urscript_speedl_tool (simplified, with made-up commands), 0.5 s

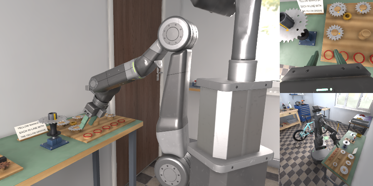R -242 314 887, -52 84 17, 40 7 92, 53. Base. Camera 381, 0 19 98, 100 0 0

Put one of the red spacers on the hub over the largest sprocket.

speedl(in_tool([-0.017, 0.008, 0.026, -0.07, -0.04, -0.08]), a=5)
rq_move(132)
set_base([0.000, 0.000, 0.000])
